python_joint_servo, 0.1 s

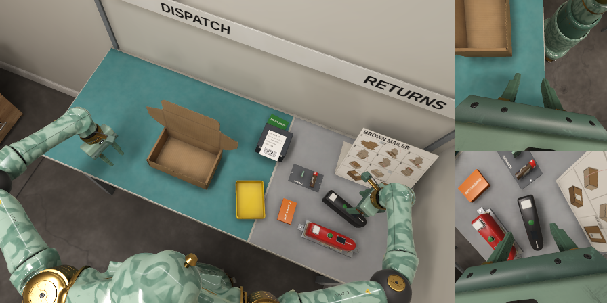R joints 106 77 -121 67 136 -80 -48, 444 -591 134, 12 17 -98, 80 -59 0, 75. L joints 104 51 -117 83 147 -85 -73, 485 288 154, -19 -34 -92, -87 49 0, 42. Torso joints 361. Base. Camera 125 -111 1235, 38 0 -93, 12 -99 5
right.servo_j([1.849, 1.336, -2.108, 1.161, 2.368, -1.390, -0.829])
right.gripper.move(0.075)
left.servo_j([1.821, 0.892, -2.044, 1.454, 2.569, -1.489, -1.278])
left.gripper.move(0.042)
torso.move(0.361)
base.move(0.000, 0.000, 0.000)

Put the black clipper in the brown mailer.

right.servo_j([1.819, 1.342, -2.109, 1.160, 2.367, -1.357, -0.858])
left.servo_j([1.821, 0.892, -2.044, 1.455, 2.569, -1.489, -1.276])
